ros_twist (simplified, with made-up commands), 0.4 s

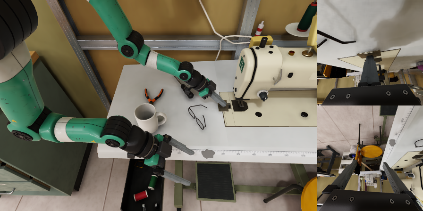R 275 -237 136, 70 -10 -71, 20 98 6, 80. L 458 98 17, 69 -16 -71, 23 97 0, 0. Base. Camera 260 -447 675, -11 64 -76, 99 3 -12

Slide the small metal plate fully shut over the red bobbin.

right_twist: {linear: {x: 0.000, y: 0.000, z: 0.000}, angular: {x: 0.00, y: 0.00, z: 0.00}}
right_gripper: {position: 0.080}
left_twist: {linear: {x: 0.036, y: 0.000, z: 0.000}, angular: {x: 0.00, y: 0.00, z: 0.00}}
left_gripper: {position: 0.000}
cmd_vel: {linear: {x: 0.000, y: 0.000}, angular: {z: 0.000}}
